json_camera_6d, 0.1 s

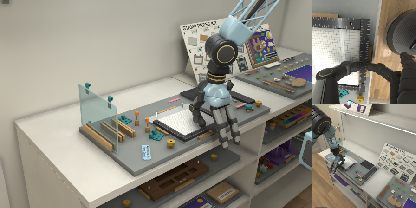R 171 82 1124, -9 89 46, 64 40 -66, 12, tips 0 -20 158, 30 106 171, 0 16 159, -30 106 171. Base. Camera 1439, 3 -90 -43
{"arm": {"position": [0.171, 0.082, 1.124], "rotation": [0.765, -0.233, 0.601, 0.638, 0.402, -0.657], "gripper": 0.012, "thumb": [0.000, -0.020, 0.158], "index": [0.030, 0.106, 0.171], "middle": [0.000, 0.016, 0.159], "ring": [-0.030, 0.106, 0.171]}, "base": [0.000, 0.000, 0.000]}

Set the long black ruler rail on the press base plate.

{"arm": {"position": [0.171, 0.083, 1.124], "rotation": [0.766, -0.232, 0.600, 0.637, 0.402, -0.658], "gripper": 0.015, "thumb": [0.000, -0.022, 0.158], "index": [0.030, 0.106, 0.171], "middle": [0.000, 0.017, 0.159], "ring": [-0.030, 0.105, 0.171]}, "base": [0.000, 0.000, 0.000]}
